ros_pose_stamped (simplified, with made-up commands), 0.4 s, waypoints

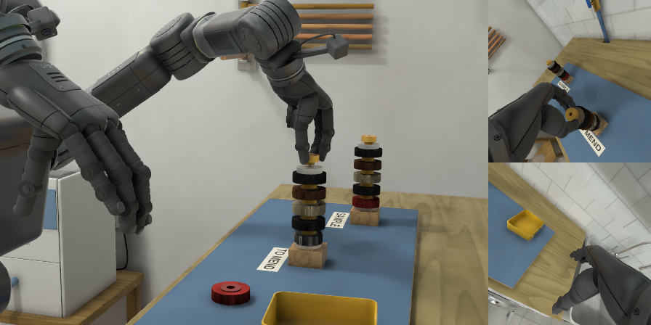R 469 -381 1083, 0 0 -100, 100 0 0, 96, tips 15 -12 123, 21 106 124, 4 106 125, -13 107 122, -28 104 102. L 595 119 1063, 0 0 -100, -34 -94 0, 24, tips 15 -27 125, 24 -64 126, 6 -67 125, -10 -42 56, -22 -42 51. Camera 766 -897 1233, -26 95 -18, 96 27 1
right_pose: {position: {x: 0.4692, y: -0.3813, z: 1.0826}, orientation: {x: -0.707, y: -0.707, z: 0.000, w: 0.002}}
right_gripper: {position: 0.0960}
right_thumb: {thumb_x: 0.0149, thumb_y: -0.0120, thumb_z: 0.1231}
right_index: {index_x: 0.0211, index_y: 0.1056, index_z: 0.1242}
right_middle: {middle_x: 0.0039, middle_y: 0.1063, middle_z: 0.1253}
right_ring: {ring_x: -0.0125, ring_y: 0.1067, ring_z: 0.1216}
right_little: {little_x: -0.0281, little_y: 0.1044, little_z: 0.1022}
left_pose: {position: {x: 0.5954, y: 0.1189, z: 1.0633}, orientation: {x: -0.985, y: 0.174, z: -0.001, w: 0.002}}
left_gripper: {position: 0.0237}
left_thumb: {thumb_x: 0.0154, thumb_y: -0.0268, thumb_z: 0.1246}
left_index: {index_x: 0.0236, index_y: -0.0643, index_z: 0.1256}
left_middle: {middle_x: 0.0062, middle_y: -0.0665, middle_z: 0.1253}
left_ring: {ring_x: -0.0096, ring_y: -0.0419, ring_z: 0.0563}
left_little: {little_x: -0.0221, little_y: -0.0422, little_z: 0.0510}

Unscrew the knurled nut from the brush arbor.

right_pose: {position: {x: 0.4693, y: -0.3811, z: 1.0826}, orientation: {x: -0.707, y: -0.707, z: 0.000, w: 0.002}}
left_pose: {position: {x: 0.5955, y: 0.1184, z: 1.0626}, orientation: {x: -0.828, y: 0.561, z: 0.002, w: 0.002}}
left_gripper: {position: 0.0350}
left_thumb: {thumb_x: 0.0143, thumb_y: -0.0213, thumb_z: 0.1245}
left_index: {index_x: 0.0236, index_y: -0.0711, index_z: 0.1257}
left_middle: {middle_x: 0.0062, middle_y: -0.0727, middle_z: 0.1253}
left_ring: {ring_x: -0.0096, ring_y: -0.0407, ring_z: 0.0593}
left_little: {little_x: -0.0221, little_y: -0.0412, little_z: 0.0534}
